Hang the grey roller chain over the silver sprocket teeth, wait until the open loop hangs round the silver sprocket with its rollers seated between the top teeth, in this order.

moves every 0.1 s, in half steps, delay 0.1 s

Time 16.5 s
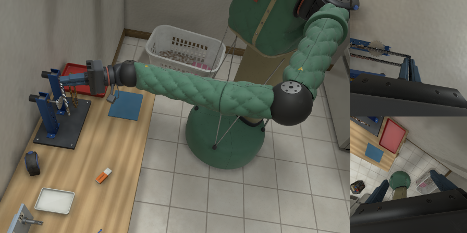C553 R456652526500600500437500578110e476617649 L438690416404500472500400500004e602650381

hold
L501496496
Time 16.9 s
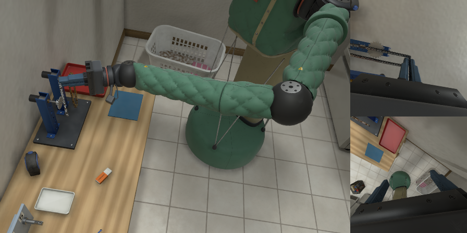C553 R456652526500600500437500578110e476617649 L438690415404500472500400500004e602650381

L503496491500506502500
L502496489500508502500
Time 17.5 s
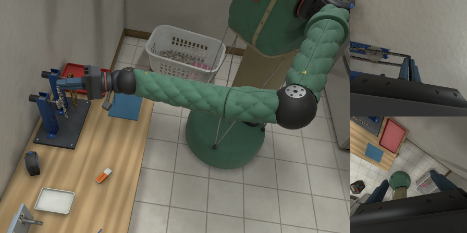C553 R456652526500600500437500578110e476617649 L437690412402500482500400500004e605652379

L499500484500516500500
L499502480500516502500
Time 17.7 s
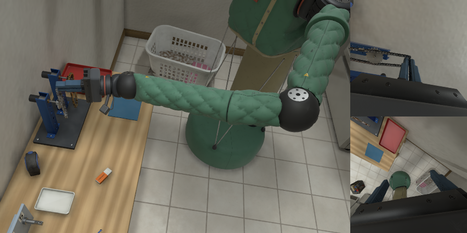C553 R456652526500600500437500578110e476617649 L437690411401500488500400500004e607653378

L498506476502518502500
L498508474502522502500
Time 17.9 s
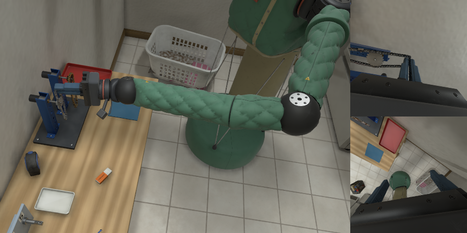C553 R456652526500600500437500578110e476617649 L436691408400500494500400500004e608656377

L498512474506524501500
L497518472510522500500
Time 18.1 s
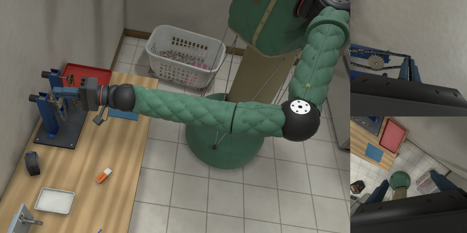C553 R456652526500600500437500578110e476617649 L435692406400500502500400499004e611662376

L497522472516516499500
L500526474524512498500
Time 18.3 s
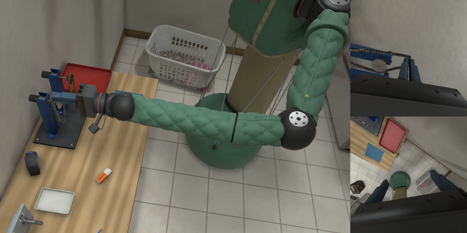C553 R456652526500600500437500578110e476617649 L435695403400500509499400494004e613672376

L502528477530508499500
L503528479534502498500
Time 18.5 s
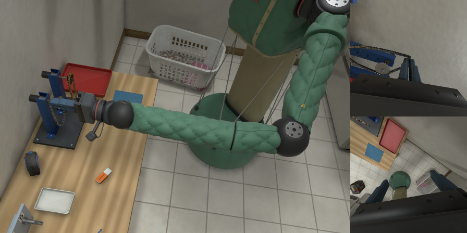C553 R456652526500600500437500578110e476617649 L434698400401500513498401485004e614684378

L503530483538500498500
L503526491536500498500
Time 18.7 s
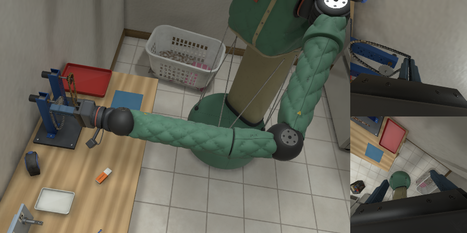C553 R456652526500600500437500578110e476617649 L434702397401500514497404472004e616695380

L503530495536500498500
L502526498536498498500
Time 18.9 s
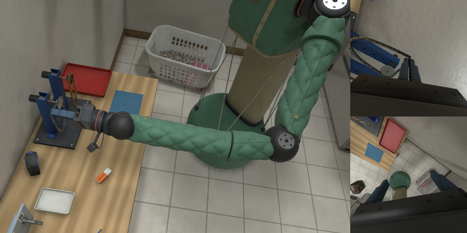C553 R456652526500600500437500578110e476617649 L434705397401499514495409460004e616702383

L502528502538498496500
L503526506538500496500
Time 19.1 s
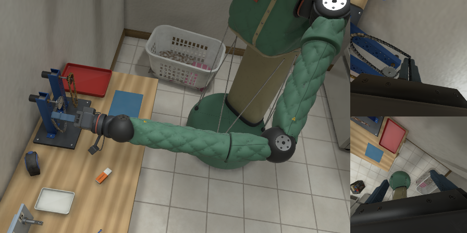C553 R456652526500600500437500578110e476618649 L434709396401498513495415448004e616707385

L503526508538500496500
L504524510536500498500
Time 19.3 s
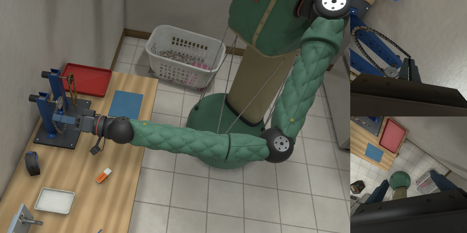C553 R456652526500600500437500578110e476617649 L434712397401498513493423437004e616710387

L504520513536500498500
L505520515536500496500
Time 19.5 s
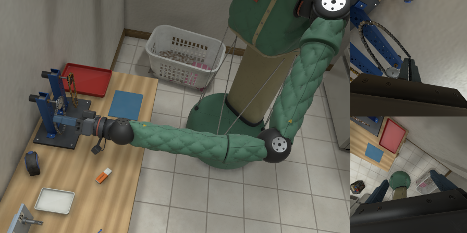C553 R456652526500600500437500578110e476617649 L434715398401498513492432427004e616714388

L505516517538500496500
L505514519538500496500
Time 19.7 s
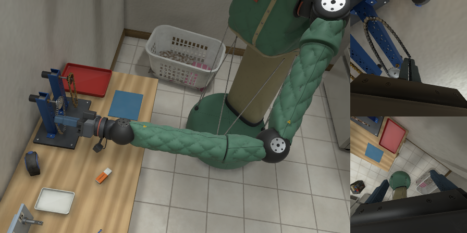C553 R456652526500600500437500578110e476617649 L434717400401497512491442419004e616717390

L505510519534500496500
L505506517532500497500
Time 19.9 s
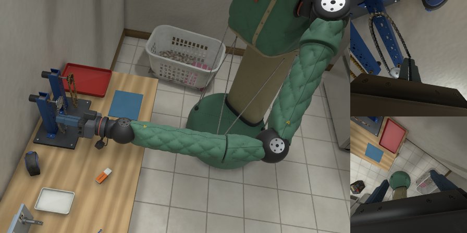C553 R456652526500600500437500578110e476617649 L435719402401497512491454412004e616718391

L504502513524500498500
L504500510516500499500
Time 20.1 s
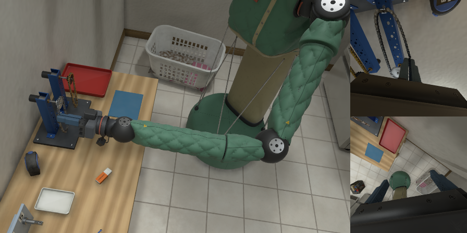C553 R456652526500600500437500578110e476617649 L435720404401497512490464407004e616719391

L503498506508500499500
hold
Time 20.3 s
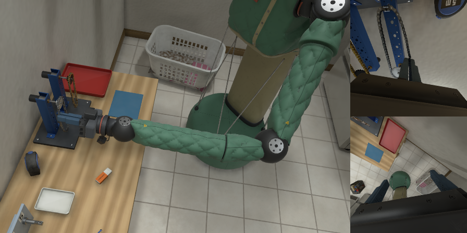C553 R456652526500600500437500578110e476617649 L435721404401497512490469406004e616720392

hold
hold
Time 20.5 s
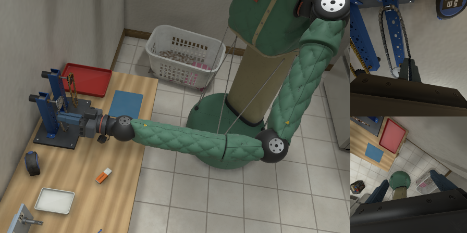C553 R456652526500600500437500578110e476617649 L435721405401497512490469405004e616720391

hold
hold
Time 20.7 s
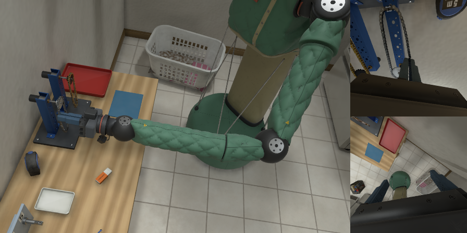C553 R456652526500600500437500578110e476617649 L435720405401497512490469405004e616719391

hold
hold
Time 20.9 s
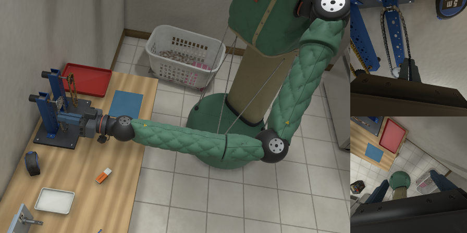C553 R456652526500600500437500578110e476617649 L435720405401497512490469406004e616719391

hold
hold
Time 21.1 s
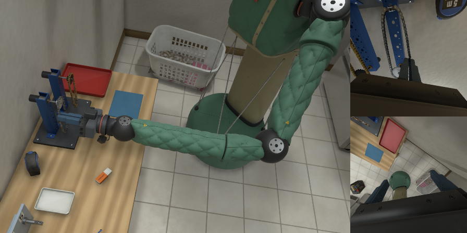C553 R456652526500600500437500578110e476617649 L435720405401497512490469406004e616719391

hold
hold
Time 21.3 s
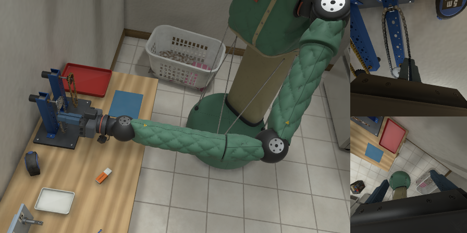C553 R456652526500600500437500578110e476617649 L435720405401497512490469406004e616719391

hold
hold
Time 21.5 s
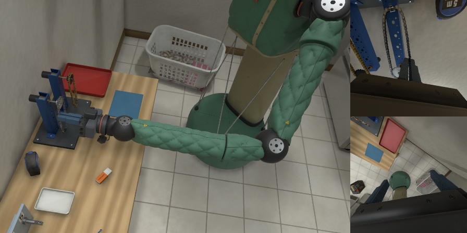C553 R456652526500600500437500578110e476617649 L435720405401497512490469406004e616719391

hold
hold
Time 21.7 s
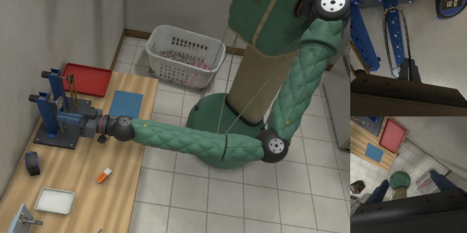C553 R456652526500600500437500578110e476617649 L435720405401497512490469406004e616719391

L504496499500500502512
hold
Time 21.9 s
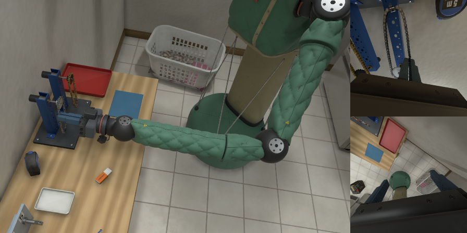C553 R456652526500600500437500578110e476617649 L435720405401497512490469406004e616719391

hold
L502494500500500500500
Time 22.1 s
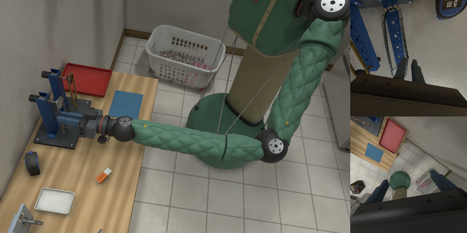C553 R456652526500600500437500578110e476617649 L435721404401497512490469405016e617721392

L504496499
L508494499
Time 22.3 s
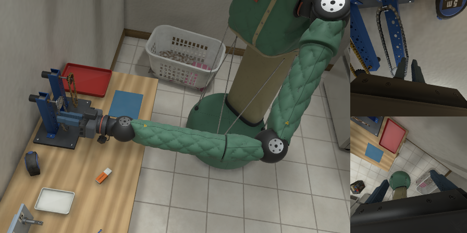C553 R456652526500600500437500578110e476617649 L435721404401497512490469405016e617721392

L512494500
L518494497
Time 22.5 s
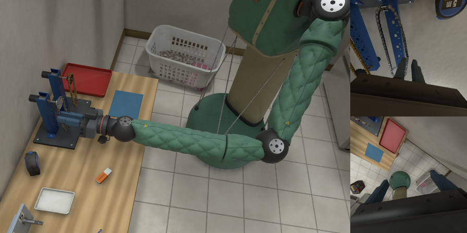C553 R456652526500600500437500578110e476617649 L435720404401497512490469405016e617720391

L527492493
L540488487
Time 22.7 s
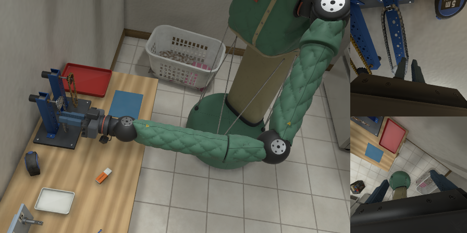C553 R456652526500600500437500578110e476617649 L437720404401497512490469405016e618720391

L550482482
L559478474
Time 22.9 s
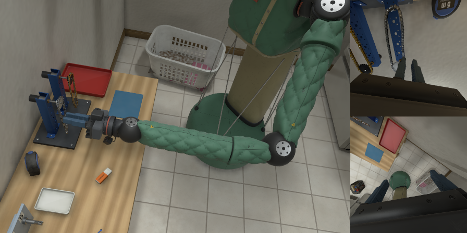C553 R456652526500600500437500578110e476617649 L442719403401497511490469405016e622719389

L561476474
L559478474
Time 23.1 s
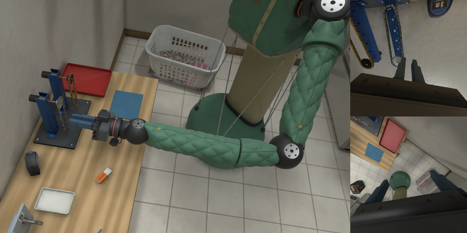C553 R456652526500600500437500578110e476617649 L448717400401497511490469405016e627718386

L549482480
L536486484
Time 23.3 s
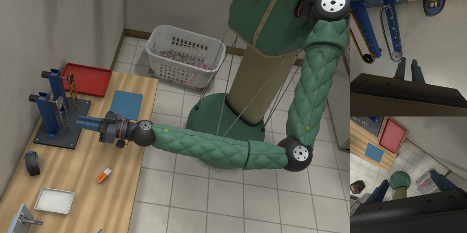C553 R456652526500600500437500578110e476617649 L453715398401497511490469405016e633716383

L521490492
hold
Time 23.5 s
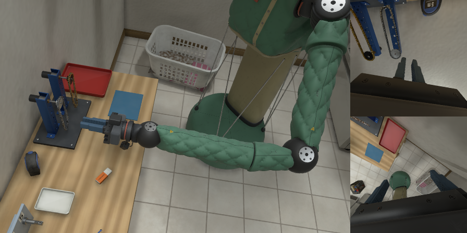C553 R456652526500600500437500578110e476618649 L456714396401497511490469405016e637715381

hold
hold
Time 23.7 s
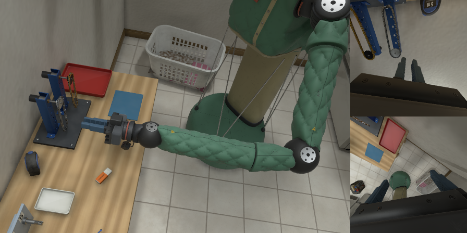C553 R456652526500600500437500578110e476618649 L457714396401497512490469405016e638714380

L504496499
hold
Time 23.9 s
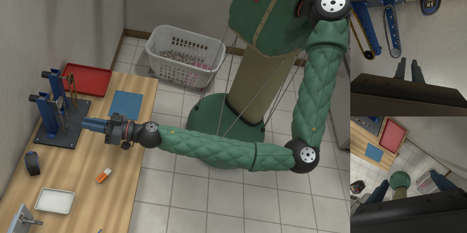C553 R456652526500600500437500578110e476618649 L457714396401497512490469405016e638714380

hold
hold
